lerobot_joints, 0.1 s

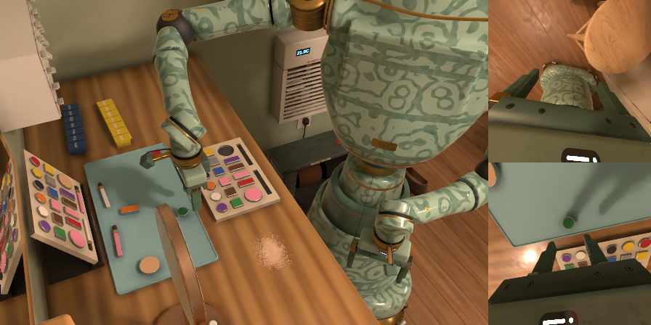R joints 65 70 -74 104 104 -94 108, 427 -388 863, -2 0 -100, -71 -71 1, 53. L joints 17 8 -46 93 51 -116 85, 346 59 687, 0 0 -100, 0 -100 0, 110. Torso joints 325. Base. Camera 1029 -32 1651, -67 -25 -70, -36 93 1
{"right_j1.pos": 64.6, "right_j2.pos": 69.7, "right_j3.pos": -74.2, "right_j4.pos": 104.4, "right_j5.pos": 104.3, "right_j6.pos": -94.3, "right_j7.pos": 107.8, "right_grip.pos": 49, "left_j1.pos": 17.2, "left_j2.pos": 7.6, "left_j3.pos": -45.6, "left_j4.pos": 93.3, "left_j5.pos": 51.0, "left_j6.pos": -116.3, "left_j7.pos": 84.7, "left_grip.pos": 100, "t1.pos": 324.9, "forward.pos": 0.0, "left.pos": 0.0, "turn_left.pos": 0.0}

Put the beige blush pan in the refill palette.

{"right_j1.pos": 67.4, "right_j2.pos": 61.3, "right_j3.pos": -73.0, "right_j4.pos": 90.4, "right_j5.pos": 105.5, "right_j6.pos": -97.2, "right_j7.pos": 102.6, "right_grip.pos": 49, "left_j1.pos": 17.2, "left_j2.pos": 7.6, "left_j3.pos": -45.6, "left_j4.pos": 93.2, "left_j5.pos": 51.1, "left_j6.pos": -116.3, "left_j7.pos": 84.6, "left_grip.pos": 100, "t1.pos": 324.9, "forward.pos": 0.0, "left.pos": 0.0, "turn_left.pos": 0.0}
